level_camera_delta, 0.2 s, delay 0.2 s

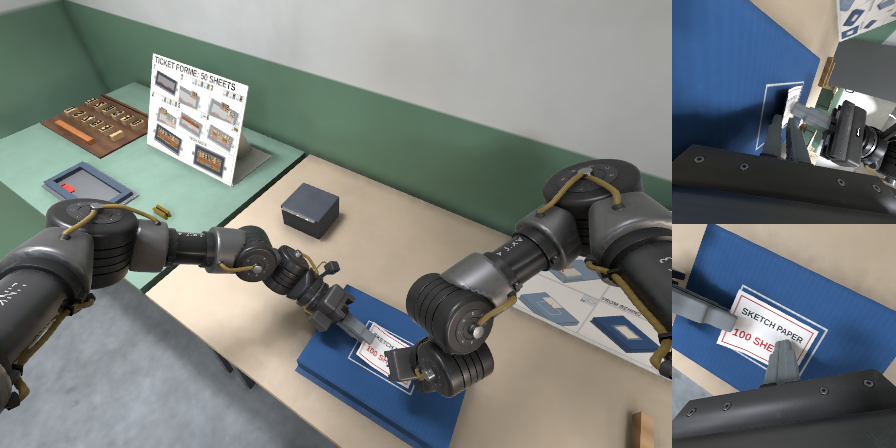R 128 644 225, -15 94 31, 98 9 18, 0. L 59 633 268, 76 47 -45, 40 -88 -24, 8. Base. Head 0 48. Camera 1513, 0 74 67, 100 0 0

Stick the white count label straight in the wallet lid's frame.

R500504501500500500500 L490492507499500500512 B500500500
